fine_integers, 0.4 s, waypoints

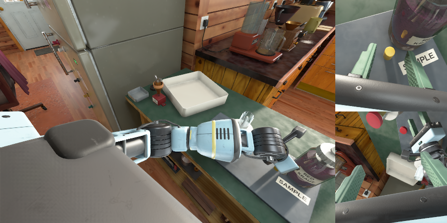R 535 -198 354, 55 33 -77, -83 15 -53, 92. L 602 -129 88, 52 -48 -71, -68 -73 0, 47. Base. Camera 168 51 557, 55 45 -70, 63 -78 0
53455,-19842,35431,-16958,17777,-1988,9199,60206,-12908,8762,24894,-9749,10296,4748,0,0,0

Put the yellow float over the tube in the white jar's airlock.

53469,-19875,35409,-16959,17780,-1986,9199,60801,-13471,7287,24903,-9737,10297,3748,-3,-4,0
